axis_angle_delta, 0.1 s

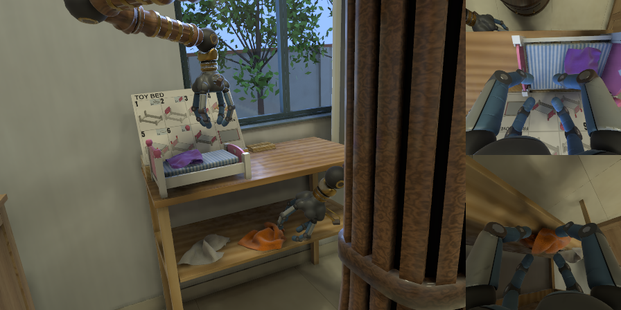R 537 -76 522, 45 42 -79, -8 90 44, 74, tips 0 -47 179, 47 0 179, 0 46 179, -46 1 179. L 648 162 966, 0 1 -100, -69 73 0, 61, tips 0 40 179, 40 0 179, 0 -40 179, -40 0 179. Base. Camera -446 514 1144, 90 -34 -26, -37 -92 -8

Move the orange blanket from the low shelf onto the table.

right position: 0.1 0.1 0.1; rotation: -0.81 0.59 0.00 1.4; gripper: 7.4; thumb: 0.0 0.0 0.0; index: 0.1 0.0 0.0; middle: 0.0 0.1 0.0; ring: 0.0 0.0 0.0
left position: 0.0 0.0 0.0; thumb: 0.0 0.0 0.0; index: 0.0 0.0 0.0; middle: 0.0 0.0 0.0; ring: -0.1 0.0 0.1
base: 0.0 0.0 0.0
